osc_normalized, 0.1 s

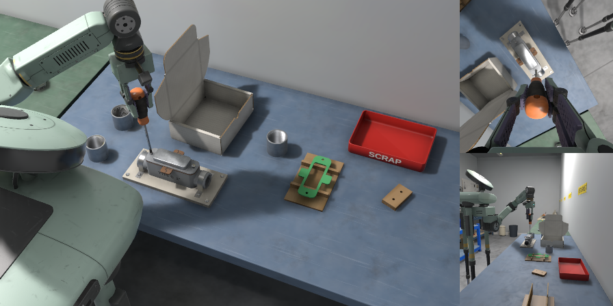R 578 66 239, 0 0 -100, -81 58 -1, 31. Base. Camera -346 -634 1249, 61 31 -72, 41 -91 -5

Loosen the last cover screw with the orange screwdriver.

[-0.005, -0.005, 0.000, 0.002, 0.002, 0.346, 1.00, 0.000, 0.000, 0.000]
